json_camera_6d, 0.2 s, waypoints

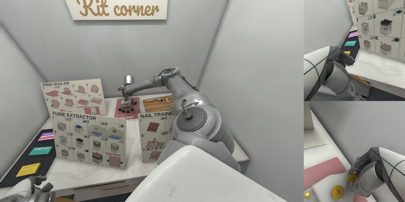R -242 -46 949, 0 75 66, -55 -55 63, 18, tips 16 34 134, 27 69 136, 7 69 135, -11 45 62. L -412 356 392, 0 75 66, 80 40 -46, 104, tips 9 10 133, 25 -112 135, 6 -113 135, -11 -113 131. Base. Head -53 41. Camera 660, 0 -75 -66
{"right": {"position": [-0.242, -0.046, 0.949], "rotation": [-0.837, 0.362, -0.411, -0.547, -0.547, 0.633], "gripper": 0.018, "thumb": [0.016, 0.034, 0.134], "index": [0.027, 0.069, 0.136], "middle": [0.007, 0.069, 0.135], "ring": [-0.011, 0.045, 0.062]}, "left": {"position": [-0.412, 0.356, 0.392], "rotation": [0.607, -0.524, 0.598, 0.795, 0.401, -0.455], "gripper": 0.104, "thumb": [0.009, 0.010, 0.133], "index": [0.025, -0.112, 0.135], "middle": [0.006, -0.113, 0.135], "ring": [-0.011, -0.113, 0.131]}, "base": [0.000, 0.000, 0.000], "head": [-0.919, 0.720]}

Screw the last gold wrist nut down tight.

{"right": {"position": [-0.242, -0.046, 0.949], "rotation": [-0.991, 0.090, -0.099, -0.134, -0.654, 0.744], "gripper": 0.004, "thumb": [0.017, 0.046, 0.131], "index": [0.025, 0.059, 0.133], "middle": [0.007, 0.063, 0.133], "ring": [-0.011, 0.046, 0.060]}, "left": {"position": [-0.413, 0.357, 0.392], "rotation": [0.606, -0.525, 0.597, 0.795, 0.401, -0.455], "gripper": 0.104, "thumb": [0.009, 0.010, 0.133], "index": [0.025, -0.112, 0.135], "middle": [0.006, -0.113, 0.135], "ring": [-0.011, -0.113, 0.131]}, "base": [0.000, 0.000, 0.000], "head": [-0.917, 0.721]}
